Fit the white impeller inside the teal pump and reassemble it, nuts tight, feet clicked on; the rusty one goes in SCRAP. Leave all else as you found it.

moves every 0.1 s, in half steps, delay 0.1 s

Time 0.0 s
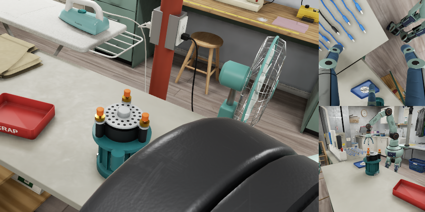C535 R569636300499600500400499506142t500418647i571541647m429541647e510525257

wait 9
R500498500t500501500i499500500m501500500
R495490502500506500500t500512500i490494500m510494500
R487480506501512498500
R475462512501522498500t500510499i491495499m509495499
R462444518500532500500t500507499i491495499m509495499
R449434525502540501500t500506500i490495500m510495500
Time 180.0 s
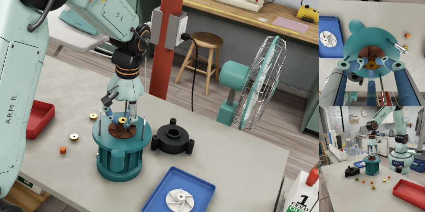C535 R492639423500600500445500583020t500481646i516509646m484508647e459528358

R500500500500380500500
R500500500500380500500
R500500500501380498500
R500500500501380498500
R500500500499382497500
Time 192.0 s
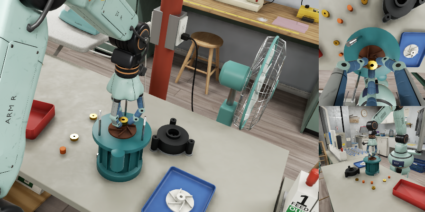C535 R492638422500600500556500417021t500482646i516510647m484508646e459528358

R500498500500378500500m513496494
R500498500500380500500
R500498500501380498500
R500500500501380498500
R500500500498382499500
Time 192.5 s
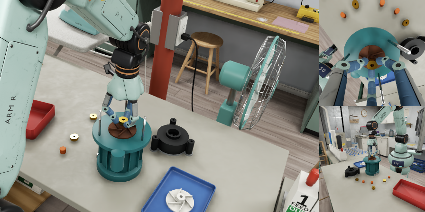C535 R492638422500600500597500525020t500482646i516510647m484509646e459527358

R499498502498380499500
R499498502500380500500
R500498500501378498500
R498500499501380498500
R498500499498380499500
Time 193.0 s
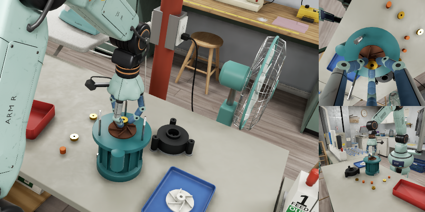C535 R492638422500600500520500598020t500482646i516510647m484509646e459527358

R500498500498380499500
R498498499500380500500
R498500499501380498500i488489493m513497494
R498500499501380498500
R498498499498380499500
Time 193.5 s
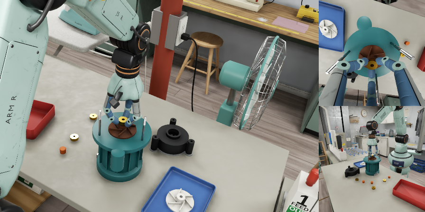C535 R492638423500600500421500561020t500482646i516509647m484509646e459527358

R498498499498380499500
R499500497501380498500
R499500497501380498500
R501498498498380499500
R501498498498386499500
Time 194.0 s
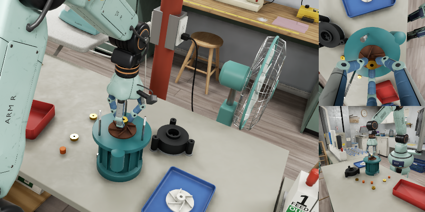C535 R492638423500600500406500466020t500482646i516509647m484509646e458527358

R501500498500430500500
R501500498500476500500
R501498498500496500500
hold
R501500498500502500500t500507497i490493495m510498496
R501500498500514500500t500502499i497498499m503499499
